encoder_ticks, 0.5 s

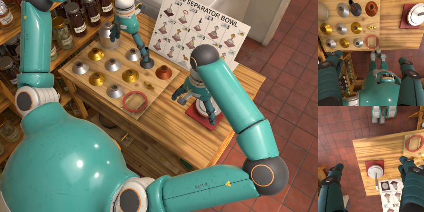R joints 151 75 -87 111 126 -98 -21, 410 -160 1075, 0 0 -100, 0 100 0, 126, tips 0 -75 146, 12 74 147, -12 74 147. L joints 158 68 -88 98 -50 104 -23, 419 135 1138, 0 0 -100, 0 -100 0, 126, tips 0 75 145, 12 -74 147, -12 -74 147. Torso joints 370. Base. Camera -1 -374 1814, 39 35 -85, 67 -74 0
3762,2900,1064,3310,3481,933,1814,126,0,-75,146,12,74,147,-12,74,147,3846,2817,1042,3166,1484,3227,1787,126,0,75,145,12,-74,147,-12,-74,147,370,0,0,2048

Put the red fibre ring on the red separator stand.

3763,2897,1064,3310,3482,933,1816,126,0,-75,146,12,74,147,-12,74,147,3846,2820,1042,3168,1484,3227,1787,126,0,75,145,12,-74,147,-12,-74,147,370,18,-74,1981
